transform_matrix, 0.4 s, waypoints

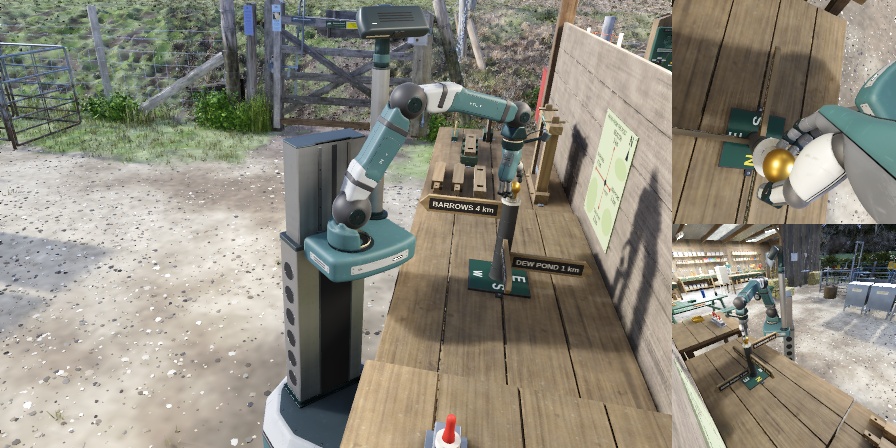R 205 522 344, -13 59 -80, 17 -78 -60, 47, tips 16 16 125, 21 77 126, 4 78 126. Base. Camera 1151 -735 931, -76 48 -44, 53 85 1
matrix: 0.976 0.173 -0.131 0.205 0.218 -0.781 0.586 0.522 -0.001 -0.600 -0.800 0.344; gripper: 0.047; thumb: 0.016 0.016 0.125; index: 0.021 0.077 0.126; middle: 0.004 0.078 0.126
base: 0.000 0.000 0.000

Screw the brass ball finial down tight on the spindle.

matrix: 0.472 0.705 -0.530 0.204 0.881 -0.381 0.280 0.525 -0.004 -0.599 -0.801 0.344; index: 0.021 0.078 0.126; middle: 0.004 0.078 0.125
base: 0.000 0.000 0.001
